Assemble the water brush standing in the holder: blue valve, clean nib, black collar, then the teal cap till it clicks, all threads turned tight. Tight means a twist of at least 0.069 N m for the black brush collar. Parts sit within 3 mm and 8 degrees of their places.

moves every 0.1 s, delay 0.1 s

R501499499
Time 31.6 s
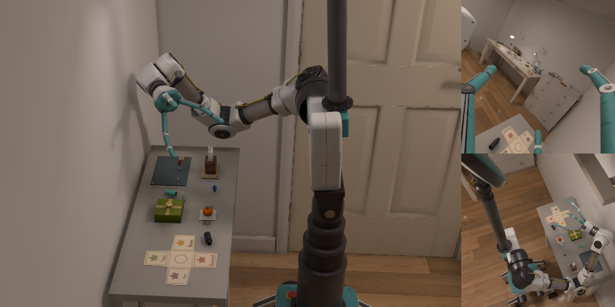C534 R468743638547507412412495453175t500404700i583548700m417548700e491799739

R501500499t500506500i495497500m505497500
R502502500t500512500i490494500m510494500
R502502500t500512500i490494500m510494500
Rt500511500i491495500m509495500
Rt500511500i490495500m510495500
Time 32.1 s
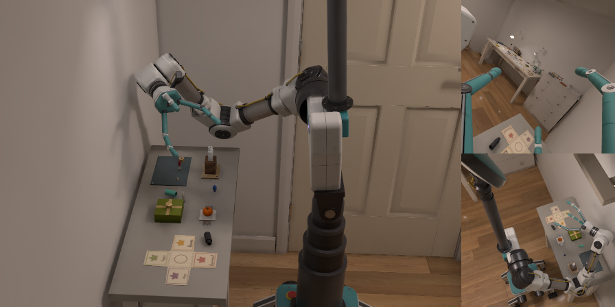C534 R468743638547507412412495453161t500413700i575543700m425543700e491799739

Rt500511500i490495500m510495500
Rt500511500i491495500m509495500
Rt500511500i491494500m509494500
Rt500511500i491494500m509494500
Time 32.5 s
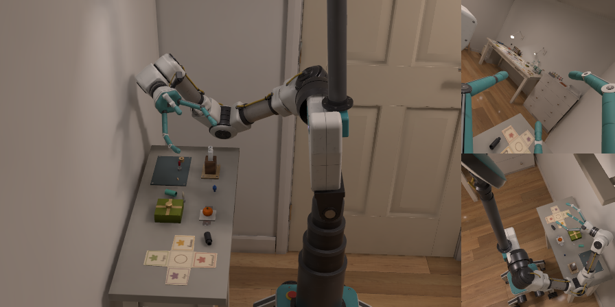C534 R468743638547507412412495453130t500429700i562536700m438536700e491799739

Rt500511500i490494500m510494500
R502499498t500511500i490495500m510495500
Rt500511500i490494500m510494500
Rt500511500i490494500m510494500
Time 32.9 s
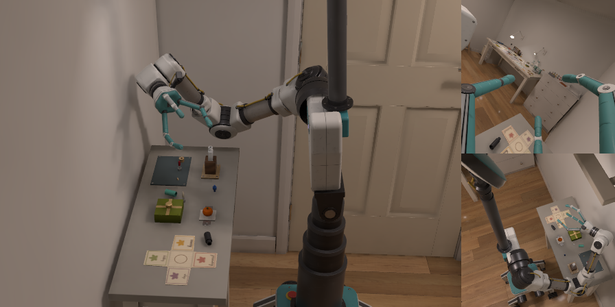C534 R468743638547507412412495453101t500444700i550529700m450529700e491799739

R502499498t500512500i490494500m510494500
Rt500512500i490494500m510494500
Rt500512500i490494500m510494500
Rt500512500i489494500m511494500
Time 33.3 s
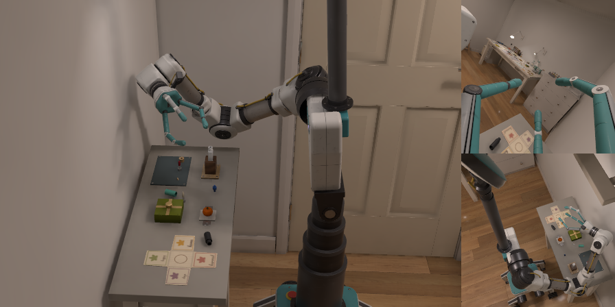C534 R468743638547507412412495453072t500459700i537521700m463521700e491799739

Rt500513500i489494500m511494500
Rt500513500i489494500m511494500 B498502500
Rt500506500i489494500m511494500 B494507500
Rt500506500i495497500m505497500 B487514500
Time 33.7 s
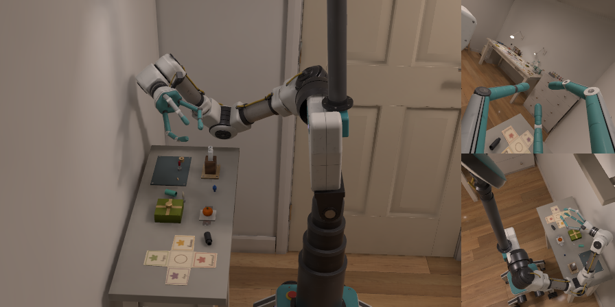C534 R469743638547506412412495453040t500476700i524514700m476514700e492799739

Ri495497500m505497500 B479522501
Rt500506498i495497498m505497498 B472529501
Rt500501500i498499500m502499500 B466535501
R501499496 B462540500
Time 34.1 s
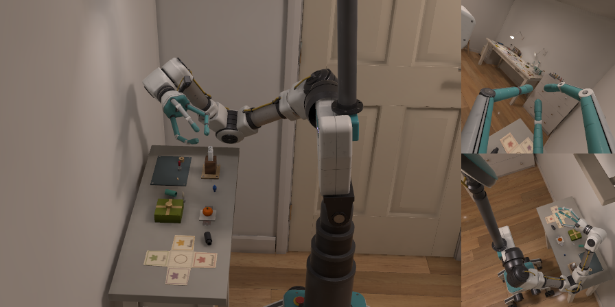C534 R476743629547506412412495452024t500482699i516509699m484509699e499799729

B458544501
B455546501
B453548501
B452549501
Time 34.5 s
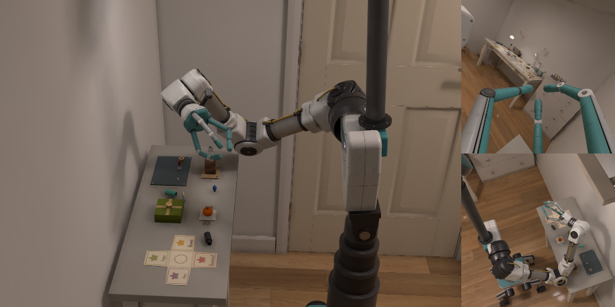C534 R493743608547507412412495452024t500482700i516509700m484509700e515799710

B453548501
B454546501
B457544501
B461540501
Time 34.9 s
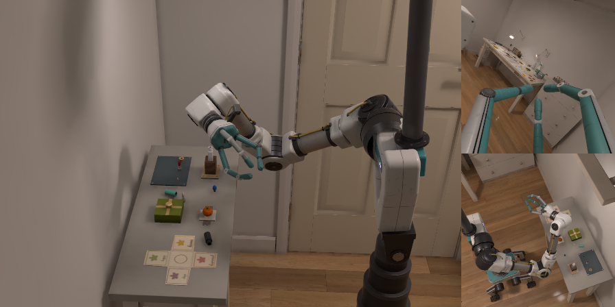C534 R513743586548507412412495452024t500482700i516509700m484509700e535799688

B467535501
B472529500
B479523500
B485515500
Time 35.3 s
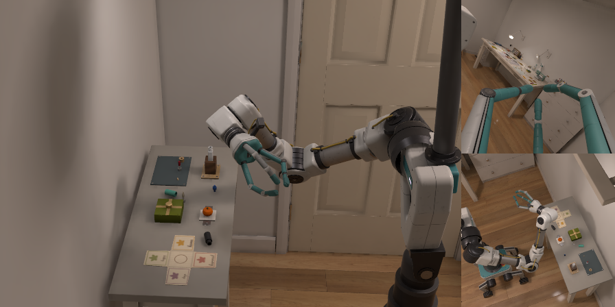C534 R527743570548507412412495452024t500482700i516509700m484509700e549799672

B493507500
hold
hold
hold
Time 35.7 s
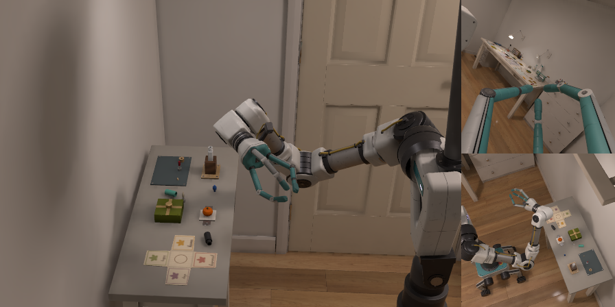C534 R531743565548507412412495452024t500482700i516509700m484509700e553799668

hold
hold
hold
hold
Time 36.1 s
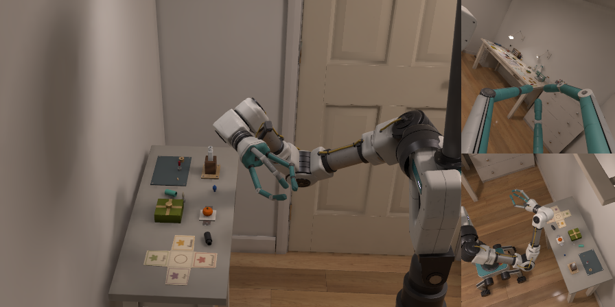C534 R531743567548506412412495452024t500482700i516509700m484509700e553799668

hold
hold
R501500500
R499504507502501498500
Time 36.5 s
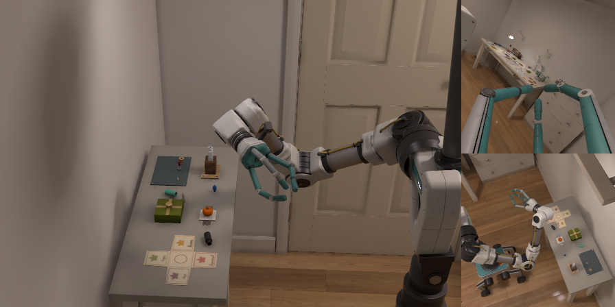C534 R531743566548507412413495452024t500482700i516509700m484509700e553799668

R496509517504503496500
R493515529507506494500
R491520539510508491500
R490525548513512487500
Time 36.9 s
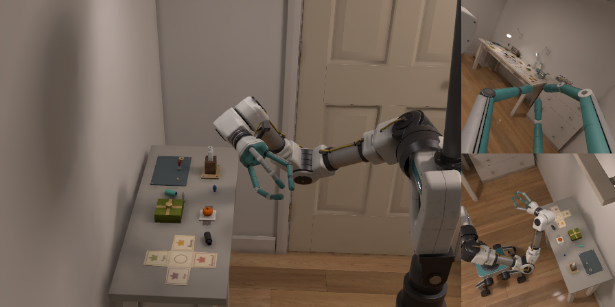C534 R529747572544509411410501456024t500482700i516509700m484509700e555799672

R488528555515515484500
R487531559517518480500
R486532561518521478500
R486532561518523475500
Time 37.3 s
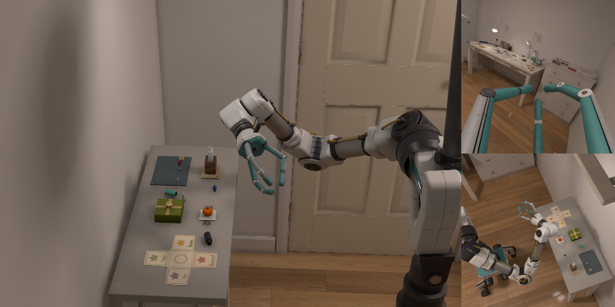C534 R523757590531517406407525474024t500482700i516509700m484509700e566798689

R487531560518526474500
R488531560516528472500
R487531560515531471500
R488532560512533471500
